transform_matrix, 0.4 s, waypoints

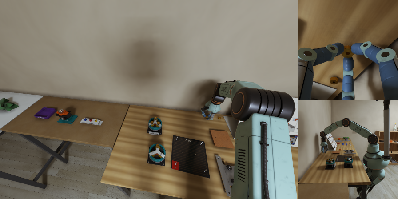R 562 -222 34, 0 0 -100, 99 -11 0, 15, tips 0 -16 146, 13 7 146, -13 8 146. Base. Camera 59 210 669, 74 0 -68, 0 -100 0
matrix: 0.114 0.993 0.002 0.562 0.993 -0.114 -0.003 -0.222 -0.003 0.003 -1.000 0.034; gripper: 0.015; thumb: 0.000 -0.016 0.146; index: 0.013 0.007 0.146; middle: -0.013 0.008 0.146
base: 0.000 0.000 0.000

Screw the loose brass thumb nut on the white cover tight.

matrix: -0.286 0.958 -0.002 0.520 0.958 0.286 -0.004 -0.160 -0.003 -0.003 -1.000 0.071; gripper: 0.000; thumb: 0.000 -0.007 0.142; index: 0.001 0.001 0.139; middle: -0.001 0.001 0.139
